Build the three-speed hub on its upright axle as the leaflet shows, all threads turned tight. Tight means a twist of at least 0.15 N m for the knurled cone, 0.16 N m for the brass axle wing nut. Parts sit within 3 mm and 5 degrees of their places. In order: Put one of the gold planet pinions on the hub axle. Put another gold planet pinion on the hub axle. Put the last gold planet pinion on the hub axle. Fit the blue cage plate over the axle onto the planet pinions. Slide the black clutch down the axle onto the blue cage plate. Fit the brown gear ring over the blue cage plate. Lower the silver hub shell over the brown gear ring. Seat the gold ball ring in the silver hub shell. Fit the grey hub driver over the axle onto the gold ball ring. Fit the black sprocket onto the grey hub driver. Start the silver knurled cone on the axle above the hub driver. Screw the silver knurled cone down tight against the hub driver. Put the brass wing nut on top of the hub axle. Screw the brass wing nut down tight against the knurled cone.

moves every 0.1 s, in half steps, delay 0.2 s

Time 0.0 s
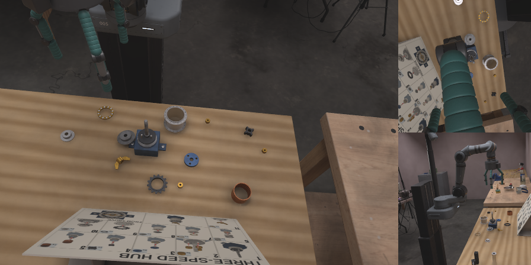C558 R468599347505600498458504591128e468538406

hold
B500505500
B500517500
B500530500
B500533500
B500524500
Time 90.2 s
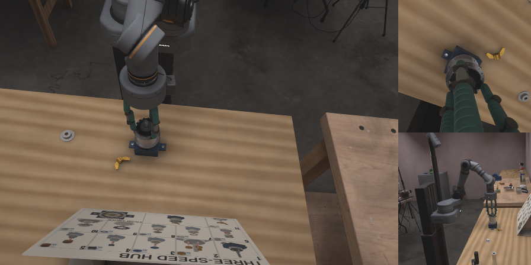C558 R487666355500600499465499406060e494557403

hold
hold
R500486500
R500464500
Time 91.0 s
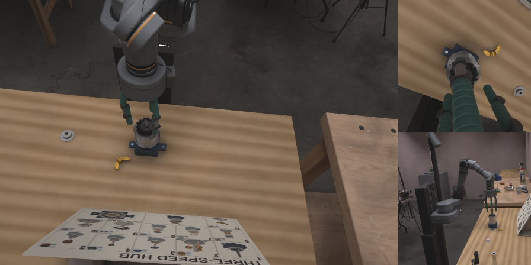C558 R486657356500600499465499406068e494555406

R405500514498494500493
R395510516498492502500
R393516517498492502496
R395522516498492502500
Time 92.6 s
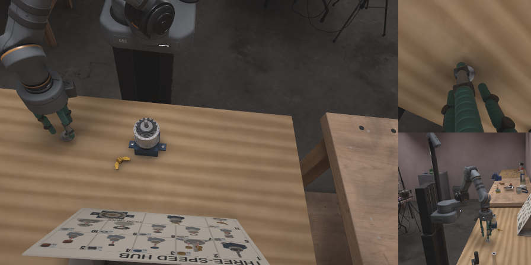C558 R425686360500600500480500402047e453567387

hold
hold
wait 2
R500514500500500500493
R498526502500500500491
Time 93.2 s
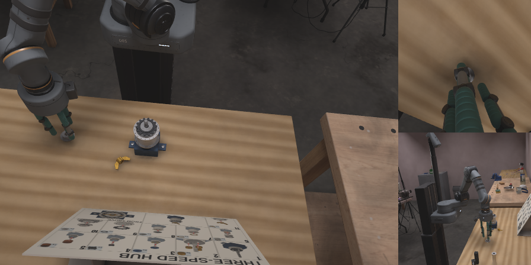C558 R425686360500600500480500402047e453567387

R498528502
R498522500500500500496
R500514500
R500508500
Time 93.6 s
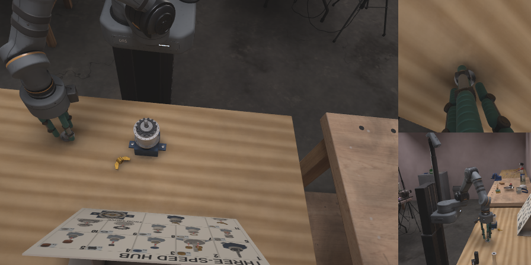C558 R425691360500600500480500402038e451570385

hold
hold
R500500500500500500485
hold
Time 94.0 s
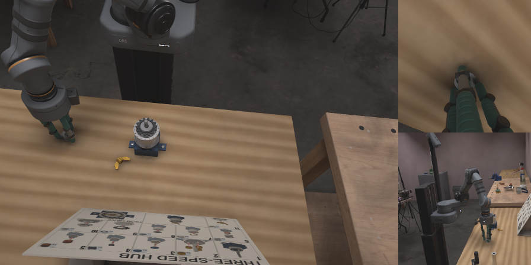C558 R425693360500600500480500402036e450571384

hold
hold
hold
hold
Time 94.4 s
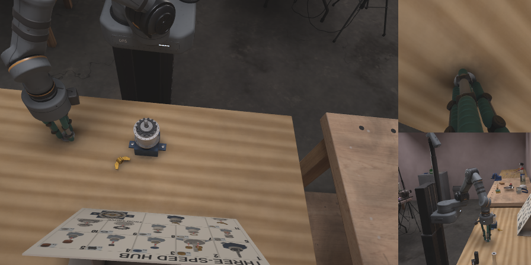C558 R425693360500600500480500402025e450571384

R500474500500498500500
R504450500500496500500
R520436500500486500500
R534438497500474500500
R544448495500464500500
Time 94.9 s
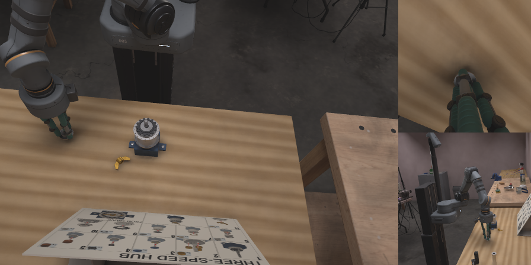C558 R426686360500600500482500402024e454566388

R546460496502462498500
R546466496502462498500
R546466496502462500500
R546466496500462500500
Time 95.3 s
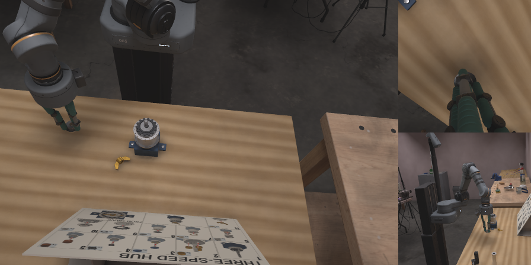C558 R435675359500600500508500400024e464560393

R548466496500464498500
R546466496500464498500
R546466496500462500500
R546466496500462500500
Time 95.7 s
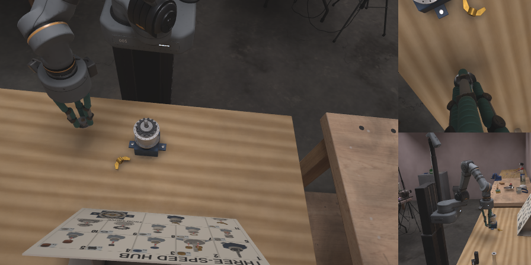C558 R445668359500600500536500407024e472556397

R546466496502464498500
R546468496502464498500
R542472495500466500500e512490523
R544472495500466500500e494488527
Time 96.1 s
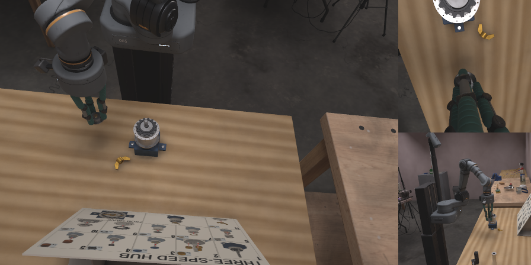C558 R455660358500600500560500420024e479554402

R544474497500464498500e480490528
R546478498500464498500e476494524
R552480498502464498500e475498518
R556484496500462498500e477500510
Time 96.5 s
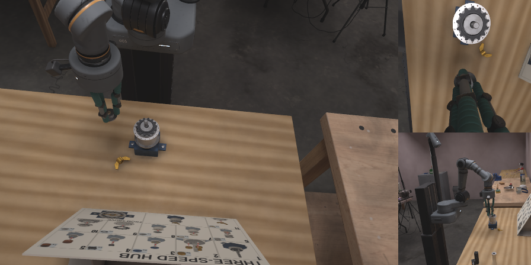C558 R463655357499600500577501436024e478553407

R556488494500462496500e478500504
R556492496500462496500e480500496
R556496496500464498500e483500487
R550506496500468498500e491500483
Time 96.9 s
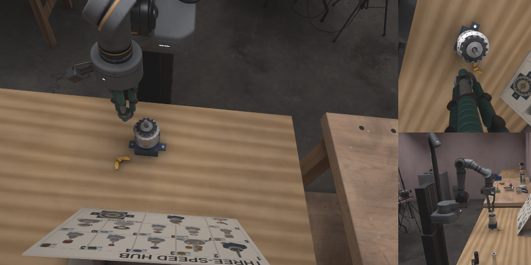C558 R477651356499600500593500463024e473552409

R538518495500476498500e500502480
R524522496500486498500e503504482
R510516499e497502490
R500508500
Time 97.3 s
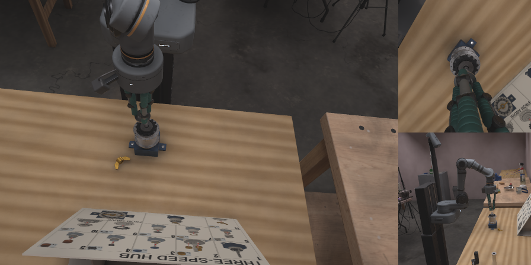C558 R486653355500600500599500484024e472552406

hold
R500500500
hold
hold
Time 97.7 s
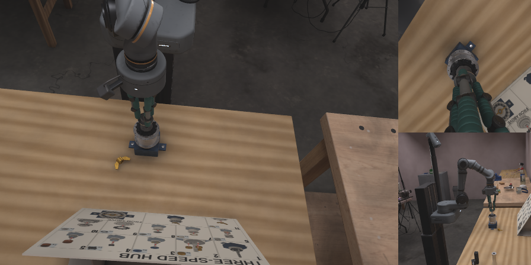C558 R487655355500600500599500485024e472553405

R500504500
R502512502
R502518502
R502520500
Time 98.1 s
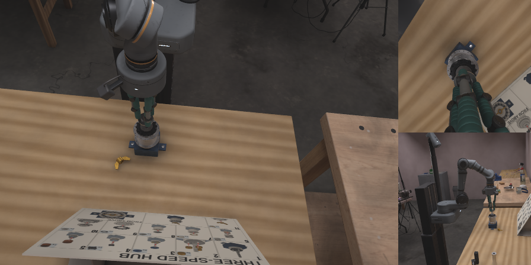C558 R487655355500600500599500485024e472553405

R502524502
R502526502
R502520500
R502512500
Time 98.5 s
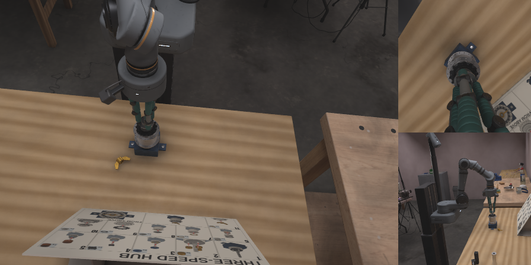C558 R487659355500600500599500484024e473553403

hold
R502504502
hold
hold
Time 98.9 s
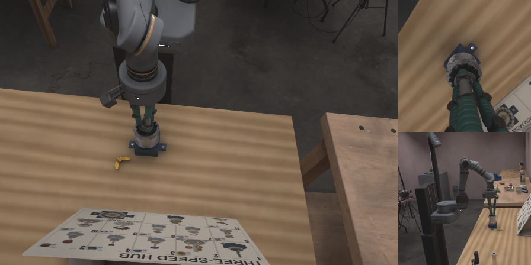C558 R487662355500600500599500485024e473553401

R502504502500546500500
R502502502500592500500
R502502502500612500500
R504502502500614498500
R504500502500614498500
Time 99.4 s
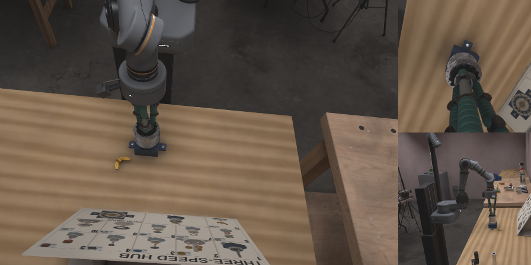C558 R487662355500600499578500437024e475553402

R504500502502612498500
R504500502502614498500
R504500502500614498500
R504500502500614500500
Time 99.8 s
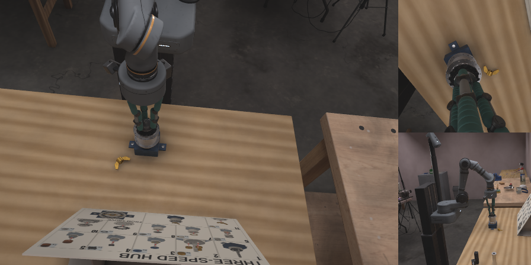C558 R487662355500600500506500400024e478553402

R504500502500614500500e524502504
R504500502500614498500
R504500502500612498500
R504500502500614498500
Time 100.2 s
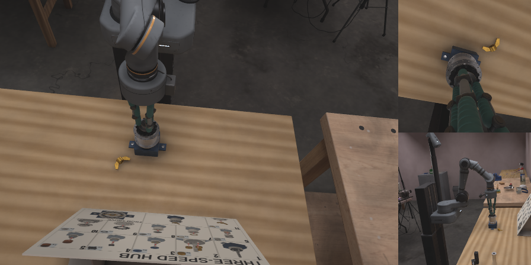C558 R487662355500600499430500428024e483553403

R504500502500614498500
R504500502500614498500
R504500502500614500500
R504500502500614500500
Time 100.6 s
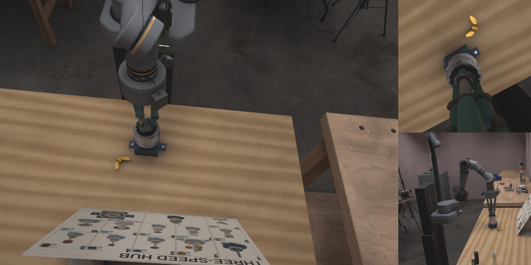C558 R487662355500600499400500503024e486554403

R504500502500614498500
R504500502500614498500
R504500502500614500500
R504500502500612500500
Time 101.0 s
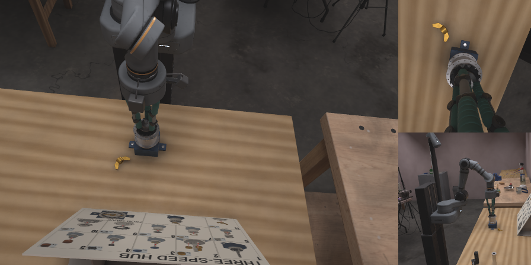C558 R486662355500600499435500576024e489554404

R504500502500614500500
R504500502500614500500
R504500502500614500500
R504500502500614500500
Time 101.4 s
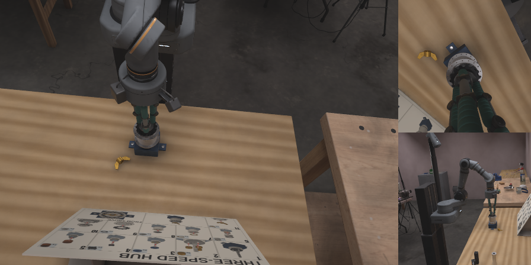C558 R486662355500600500512500599024e491555404

R504500502500614500500
R504500502500612500500
R504500502500606500500
R504500502500568500500
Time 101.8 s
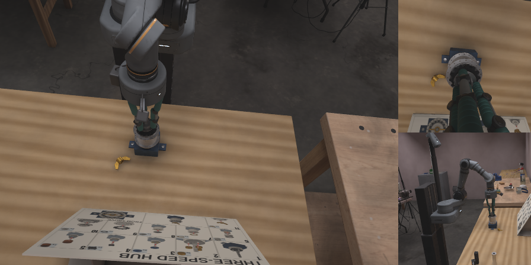C558 R486662355500600500575500566024e493555404

hold
hold
hold
R504500502500502500510
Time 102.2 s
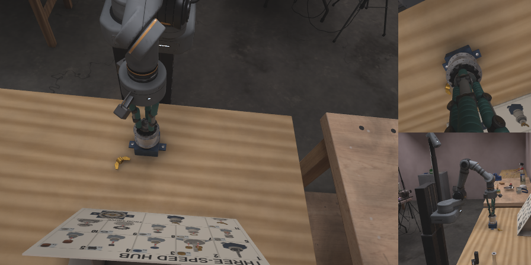C558 R486662355500600500595500532024e494556404

R504500502500502500507
hold
hold
R500500500500474498500
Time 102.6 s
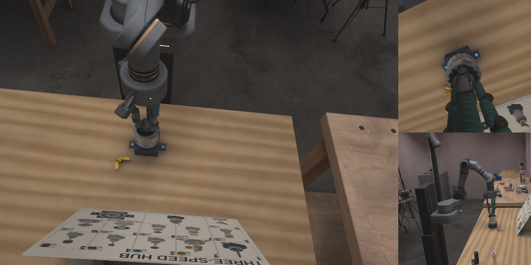C558 R487662355499600500595501531032e494556404

R500500500500430500500
R500500500500400500500
R500500500500390500500
R500500498500388500500
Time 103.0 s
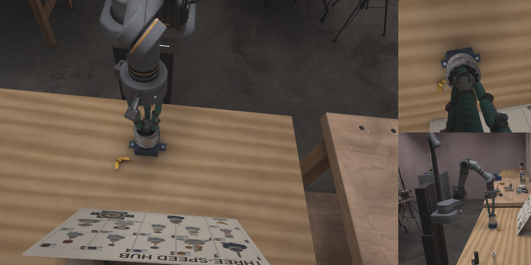C558 R487662355500600500573500568031e493555404

R500500500500386500500
R498500500500388500500
R498500500502390500500
R500500500502388500500e494498498
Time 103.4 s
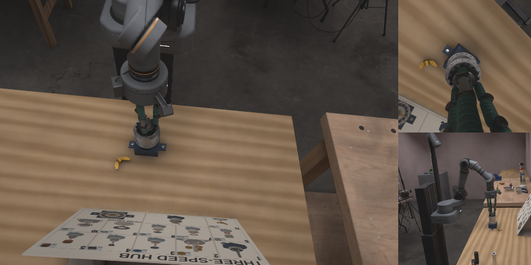C558 R487662355499600499499501600032e491555404

R500500500500388498500
R502500500500388498500
R500500500500388500500
R498500500500388500500
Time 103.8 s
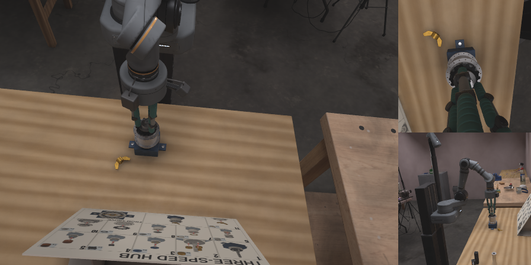C558 R487662355500600499433501574031e490554404

R500500500500388500500
R500500500502388500500
R500500500502388500500
R500500500500388500500
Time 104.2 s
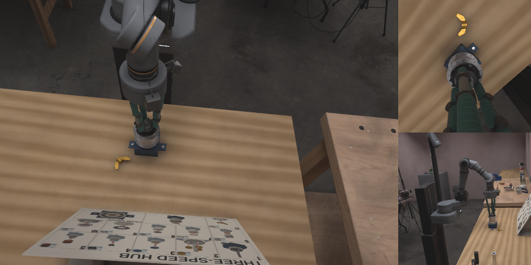C558 R487662355500600499400500490031e486554403

R500500500500388500500
R500500500500388500500
R500500500502388500500e488500495
R500500500502388500500
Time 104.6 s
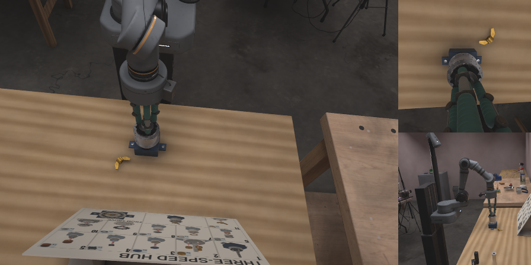C558 R487662355500600499440499420031e482553403

R500500500500388500500
R498500500500390500500
R498500500502390500500
R500500500502388500500
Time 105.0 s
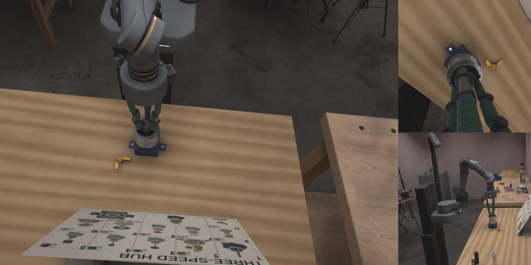C558 R487662355500600499509499400031e480553403

R502500500500386498500
R500500500500388498500
R498500500500388500500
R500500500500414500500
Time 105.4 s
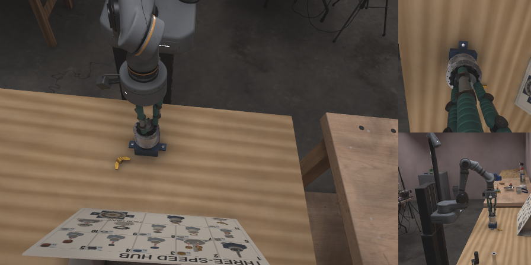C558 R487662355500600500585500448032e474553401

R502500500500458500500
hold
R500500500
R500500500500500500490
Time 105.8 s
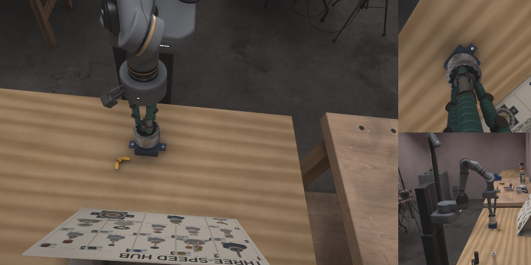C558 R487662355500600500599500485032e472553401

hold
R500500500
hold
hold
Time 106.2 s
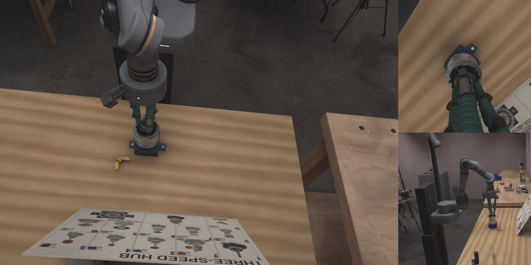C558 R487662355500600500599500485026e472553401

hold
R502500502500526498500e510498501
R502500502500570498500
R502500502500602500500
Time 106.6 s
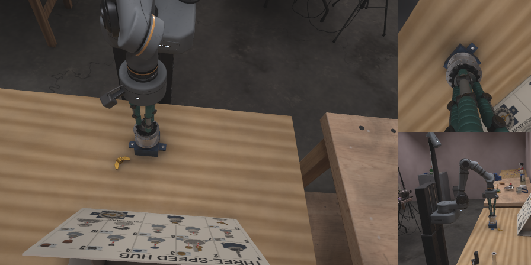C558 R487662355500600500598500478024e473553401

R502500502502612500500
R502500502500612500500
R504500502500614500500
R504500502500614500500
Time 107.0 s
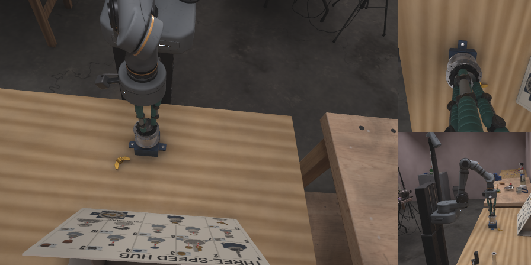C558 R487662355500600500563500422024e476553401

R504500502500614498500
R504500502500614498500
R504500502500614498500
R504500502500614500500
